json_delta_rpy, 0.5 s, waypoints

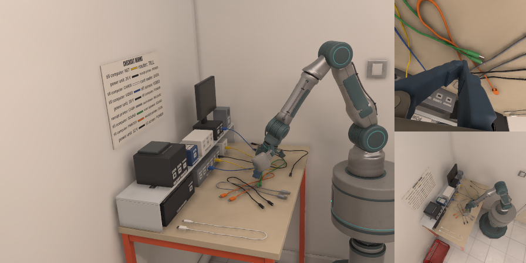R 463 254 863, 40 1 -92, -30 95 -12, 0. Base. Camera -60 1712 1594, 46 -83 -31, -88 -46 -8

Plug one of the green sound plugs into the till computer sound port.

{"arm": {"position": {"x": 0.2, "y": -0.4, "z": -16.1}, "rotation": {"roll": 0.0, "pitch": 0.0, "yaw": 0.1}}}
